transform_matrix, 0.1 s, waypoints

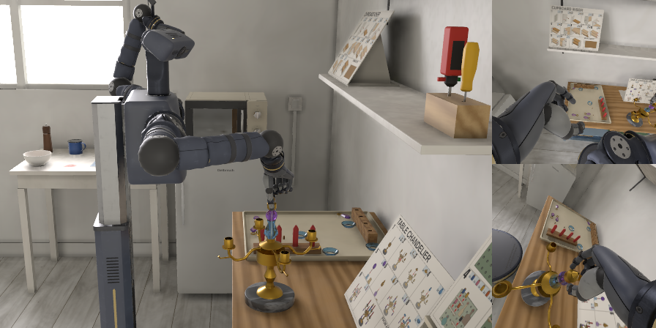R 371 -320 308, -1 -2 -100, 42 91 -2, 18, tips 9 25 124, 20 69 125, 7 45 69, -10 42 62, -22 41 56. L 120 381 686, 17 -62 -77, -97 -26 -1, 27, tips 15 -18 124, 15 -76 125, 6 -44 74, -10 -40 66, -21 -39 59. Base. Camera 108 -1798 829, 12 96 -26, 99 -12 1
right matrix: -0.907 0.421 -0.014 0.371 0.422 0.907 -0.018 -0.320 0.005 -0.022 -1.000 0.308; gripper: 0.018; thumb: 0.009 0.025 0.124; index: 0.020 0.069 0.125; middle: 0.007 0.045 0.069; ring: -0.010 0.042 0.062; little: -0.022 0.041 0.056
left matrix: 0.193 -0.966 0.174 0.120 -0.742 -0.260 -0.618 0.381 0.642 -0.010 -0.767 0.686; gripper: 0.027; thumb: 0.015 -0.018 0.124; index: 0.015 -0.076 0.125; middle: 0.006 -0.044 0.074; ring: -0.010 -0.040 0.066; little: -0.021 -0.039 0.059
base: 0.000 0.000 0.000

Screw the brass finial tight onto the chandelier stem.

right matrix: -0.907 0.422 -0.014 0.371 0.422 0.906 -0.018 -0.321 0.005 -0.022 -1.000 0.307; gripper: 0.011; thumb: -0.002 0.030 0.124; index: 0.030 0.064 0.125; little: -0.021 0.041 0.056
left matrix: 0.193 -0.966 0.174 0.119 -0.742 -0.260 -0.618 0.381 0.642 -0.010 -0.767 0.686; gripper: 0.028; index: 0.015 -0.075 0.125; ring: -0.010 -0.040 0.065; little: -0.021 -0.040 0.059
